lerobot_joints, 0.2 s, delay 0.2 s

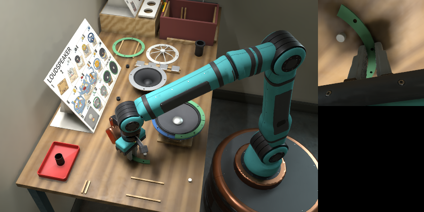R joints -28 9 102 0 69 58, 649 313 838, 0 0 -100, 50 86 0, 15. Base. Camera 448 965 1848, 11 -67 -73, -98 -18 3
{"j1.pos": -27.9, "j2.pos": 8.9, "j3.pos": 102.3, "j4.pos": 0.2, "j5.pos": 68.8, "j6.pos": 58.2, "grip.pos": 14, "forward.pos": 0.0, "left.pos": 0.0, "turn_left.pos": 0.0}

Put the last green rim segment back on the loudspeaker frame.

{"j1.pos": -27.1, "j2.pos": 4.9, "j3.pos": 100.4, "j4.pos": 0.1, "j5.pos": 74.6, "j6.pos": 60.6, "grip.pos": 0, "forward.pos": 0.0, "left.pos": 0.0, "turn_left.pos": 0.0}
